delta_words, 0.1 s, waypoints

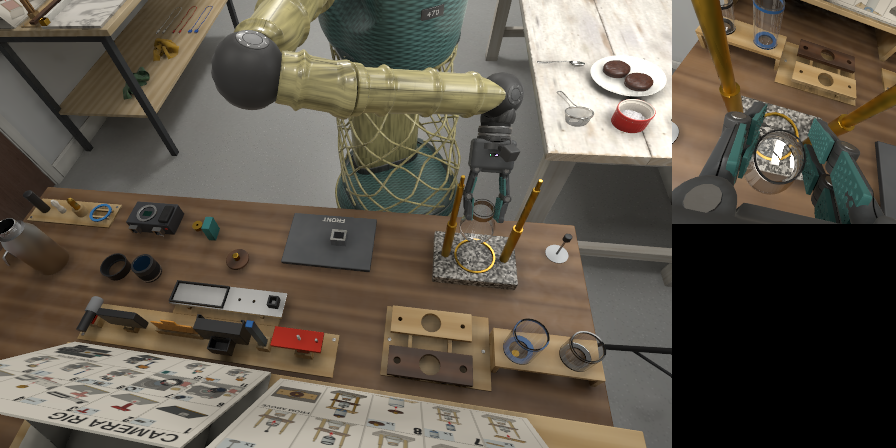R 237 696 501, -13 74 -66, -98 -1 18, 48. Camera 846, -9 81 57, 99 11 0

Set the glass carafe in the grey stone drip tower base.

R left 1 down 1 near 4 tipaway 0 close 10
